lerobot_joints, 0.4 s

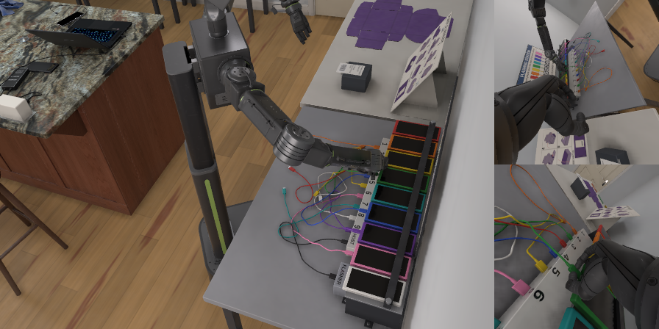R joints 80 78 -114 88 137 -31 -87, 468 -407 101, 16 -5 -99, 52 85 4, 3, tips 17 28 91, 16 48 91, 6 38 53, -9 36 47, -18 35 43. L joints 99 76 -94 130 112 -54 -59, 399 180 316, 34 -6 -94, 18 98 0, 15, tips 14 -20 91, 14 -59 92, 6 -37 62, -8 -34 56, -17 -33 50. Torso joints 860. Base. Camera -87 -1458 1370, 8 70 -71, 97 -22 -11
{"right_j1.pos": 80.5, "right_j2.pos": 78.0, "right_j3.pos": -114.0, "right_j4.pos": 88.1, "right_j5.pos": 136.6, "right_j6.pos": -31.1, "right_j7.pos": -86.9, "right_grip.pos": 3, "right_thumb_x.pos": 17.0, "right_thumb_y.pos": 27.8, "right_thumb_z.pos": 90.7, "right_index_x.pos": 15.8, "right_index_y.pos": 48.2, "right_index_z.pos": 91.0, "right_middle_x.pos": 5.7, "right_middle_y.pos": 37.8, "right_middle_z.pos": 52.9, "right_ring_x.pos": -8.6, "right_ring_y.pos": 35.9, "right_ring_z.pos": 46.8, "right_little_x.pos": -18.0, "right_little_y.pos": 34.7, "right_little_z.pos": 42.6, "left_j1.pos": 98.6, "left_j2.pos": 76.0, "left_j3.pos": -93.9, "left_j4.pos": 129.5, "left_j5.pos": 112.1, "left_j6.pos": -54.0, "left_j7.pos": -59.0, "left_grip.pos": 19, "left_thumb_x.pos": 14.1, "left_thumb_y.pos": -19.8, "left_thumb_z.pos": 90.7, "left_index_x.pos": 14.0, "left_index_y.pos": -58.8, "left_index_z.pos": 91.5, "left_middle_x.pos": 5.5, "left_middle_y.pos": -36.5, "left_middle_z.pos": 61.9, "left_ring_x.pos": -8.0, "left_ring_y.pos": -33.6, "left_ring_z.pos": 55.5, "left_little_x.pos": -17.4, "left_little_y.pos": -32.9, "left_little_z.pos": 50.1, "t1.pos": 859.6, "forward.pos": 0.0, "left.pos": 0.0, "turn_left.pos": 0.0}

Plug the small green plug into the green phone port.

{"right_j1.pos": 81.5, "right_j2.pos": 77.7, "right_j3.pos": -114.4, "right_j4.pos": 87.5, "right_j5.pos": 134.5, "right_j6.pos": -31.4, "right_j7.pos": -84.7, "right_grip.pos": 0, "right_thumb_x.pos": 18.2, "right_thumb_y.pos": 51.8, "right_thumb_z.pos": 73.2, "right_index_x.pos": 20.7, "right_index_y.pos": 25.4, "right_index_z.pos": 70.7, "right_middle_x.pos": 5.7, "right_middle_y.pos": 37.8, "right_middle_z.pos": 52.8, "right_ring_x.pos": -8.7, "right_ring_y.pos": 36.1, "right_ring_z.pos": 46.5, "right_little_x.pos": -17.4, "right_little_y.pos": 34.0, "right_little_z.pos": 43.2, "left_j1.pos": 98.6, "left_j2.pos": 75.7, "left_j3.pos": -93.9, "left_j4.pos": 129.4, "left_j5.pos": 112.1, "left_j6.pos": -54.0, "left_j7.pos": -58.8, "left_grip.pos": 19, "left_thumb_x.pos": 14.0, "left_thumb_y.pos": -20.0, "left_thumb_z.pos": 90.7, "left_index_x.pos": 13.7, "left_index_y.pos": -59.2, "left_index_z.pos": 91.4, "left_middle_x.pos": 5.6, "left_middle_y.pos": -36.5, "left_middle_z.pos": 62.0, "left_ring_x.pos": -8.1, "left_ring_y.pos": -33.7, "left_ring_z.pos": 54.9, "left_little_x.pos": -17.7, "left_little_y.pos": -32.9, "left_little_z.pos": 49.6, "t1.pos": 859.5, "forward.pos": 0.0, "left.pos": 0.1, "turn_left.pos": 0.0}
